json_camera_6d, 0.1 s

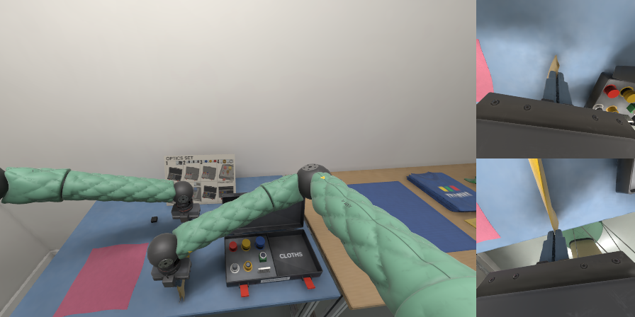R -211 434 621, 0 83 55, 100 -2 3, 2. L -223 306 811, -1 83 55, 100 -1 4, 2. Base. Camera 836, 0 -83 -55
{"right": {"position": [-0.211, 0.434, 0.621], "rotation": [-0.039, -0.553, 0.832, 0.999, -0.019, 0.034], "gripper": 0.002}, "left": {"position": [-0.223, 0.306, 0.811], "rotation": [-0.041, -0.552, 0.833, 0.999, -0.013, 0.041], "gripper": 0.002}, "base": [0.000, 0.000, 0.000]}

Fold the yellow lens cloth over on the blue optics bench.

{"right": {"position": [-0.194, 0.433, 0.621], "rotation": [-0.038, -0.554, 0.832, 0.999, -0.019, 0.033], "gripper": 0.003}, "left": {"position": [-0.205, 0.306, 0.813], "rotation": [-0.041, -0.553, 0.832, 0.999, -0.014, 0.040], "gripper": 0.002}, "base": [0.000, 0.000, 0.000]}
